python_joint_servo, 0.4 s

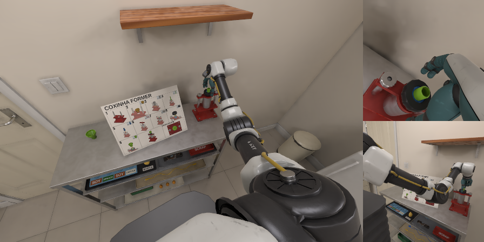R joints 45 32 67 27 -76 -4, 603 -507 216, 2 -1 -100, 99 -17 2, 81, tips 15 -1 124, 24 94 125, 6 95 125, -10 40 63, -22 39 58. Torso joints 447. Base. Head -27 48. Camera 63 -42 698, 59 -30 -75, -45 -89 0
arm.servo_j([0.787, 0.566, 1.164, 0.467, -1.329, -0.067])
arm.gripper.move(0.081)
arm.move_thumb(0.015, -0.001, 0.124)
arm.move_index(0.024, 0.094, 0.125)
arm.move_middle(0.006, 0.095, 0.125)
arm.move_ring(-0.010, 0.040, 0.063)
arm.move_little(-0.022, 0.039, 0.058)
torso.move(0.447)
base.move(0.000, 0.000, 0.000)
head.move(-0.471, 0.838)

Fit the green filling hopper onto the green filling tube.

arm.servo_j([0.825, 0.561, 1.305, 0.414, -1.501, 0.043])
arm.gripper.move(0.079)
arm.move_thumb(0.015, 0.000, 0.125)
arm.move_middle(0.007, 0.094, 0.125)
arm.move_ring(-0.010, 0.040, 0.066)
arm.move_little(-0.021, 0.039, 0.060)
